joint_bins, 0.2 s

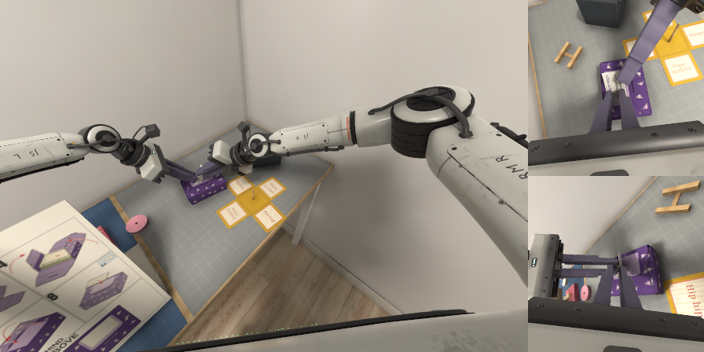R joints 91 10 -118 75 -50 12 34, 565 152 931, 26 76 -59, 15 -64 -75, 13. L joints 91 51 -109 86 -67 43 -39, 572 195 908, 26 -49 -83, -89 -46 -1, 14. Torso joints 393. Base. Camera 148 -8 1360, 66 -7 -75, -11 -99 0

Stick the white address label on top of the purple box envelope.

127 139 131 134 127 131 123 27 128 129 128 128 129 129 126 28 128 128 128 128
